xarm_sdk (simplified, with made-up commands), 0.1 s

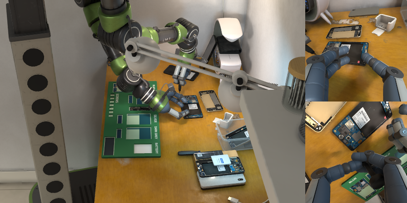R 407 4 61, -21 -17 -96, -66 -70 27, 0, tips 0 3 125, 12 1 129, -12 4 128. L 376 -116 44, 86 14 -50, 0 -96 -28, 24, tips 0 20 146, 12 -23 147, -12 -20 147. Base. Camera -116 -1398 1054, 23 78 -58, 96 -28 0
right.set_servo_cartesian([407.3, 3.7, 61.2, 164.3, 2.0, -43.7])
right.set_gripper_position(0)
right.move_thumb(0.0, 2.5, 125.2)
right.move_index(11.5, 0.5, 128.8)
right.move_middle(-11.5, 4.4, 128.0)
left.set_servo_cartesian([376.1, -116.4, 43.9, -150.4, -55.1, -25.1])
left.set_gripper_position(161)
left.move_thumb(0.0, 19.9, 145.7)
left.move_index(11.5, -22.6, 146.8)
left.move_middle(-11.5, -19.6, 146.5)
base.move(0.0, 0.0, 0.0)

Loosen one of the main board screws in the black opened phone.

right.set_servo_cartesian([408.4, 4.4, 60.6, 164.3, 2.0, -43.7])
right.move_thumb(0.0, 17.0, 112.3)
right.move_index(11.5, -15.3, 118.6)
right.move_middle(-11.5, -7.1, 120.6)
left.set_servo_cartesian([379.6, -123.0, 42.6, -148.3, -55.8, -30.3])
left.set_gripper_position(97)
left.move_thumb(0.0, 14.9, 145.7)
left.move_index(11.5, -16.6, 146.9)
left.move_middle(-11.5, -14.6, 146.5)
base.move(-0.1, 0.0, 0.0)
